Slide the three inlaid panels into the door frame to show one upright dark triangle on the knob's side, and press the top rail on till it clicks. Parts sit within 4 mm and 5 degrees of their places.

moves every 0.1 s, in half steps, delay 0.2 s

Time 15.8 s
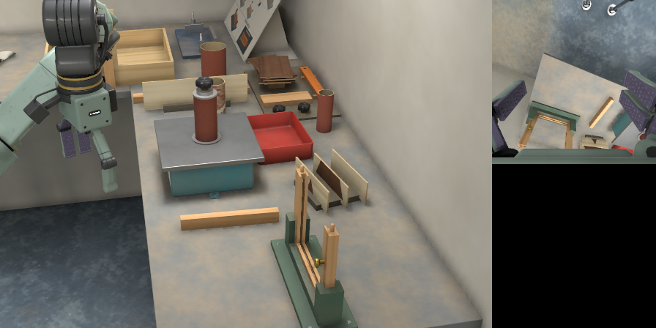C532 R438642467500600500444500583120e423618548

hold
B501498500
B505493499
B510487498
B516480497
B520474496
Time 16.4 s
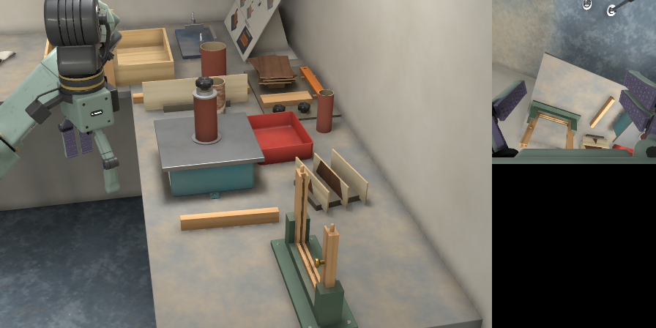C532 R440642466500600500444500583120e424618548

B524469496
B526466495
B530462495
B531460494
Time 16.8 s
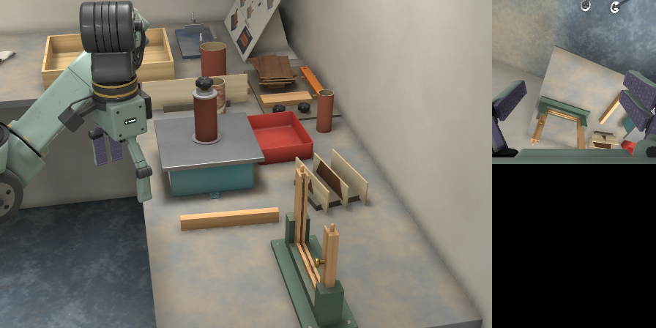C532 R454642460500600500445500584120e437618543

B532458494
B531458494
B530460495
B529463495
